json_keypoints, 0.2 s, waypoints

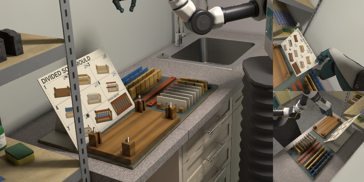R 603 -90 450, 0 0 -100, 100 0 0, 21, tips 15 29 124, 24 65 125, 6 65 125, -10 40 66, -21 39 60. Base. Camera 468 1591 815, 6 -92 -39, -100 -4 -6
{"arm": {"points": [603.1, -90.3, 570.2, 582.6, -89.9, 450.2, 623.3, -89.9, 450.1], "thumb": [15.0, 29.0, 124.2], "index": [23.6, 64.5, 125.3], "middle": [5.9, 64.9, 125.1], "ring": [-9.9, 40.2, 66.4], "little": [-21.5, 39.3, 59.8]}, "base": [0.0, 0.0, 0.000]}

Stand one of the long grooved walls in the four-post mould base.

{"arm": {"points": [604.4, -91.6, 568.5, 584.1, -91.4, 448.5, 624.6, -91.4, 448.5], "thumb": [15.1, 29.5, 123.9], "index": [23.6, 63.9, 124.9], "middle": [5.9, 65.0, 125.1], "ring": [-10.1, 40.6, 65.9], "little": [-21.0, 39.2, 59.1]}, "base": [-0.6, -0.7, 0.000]}
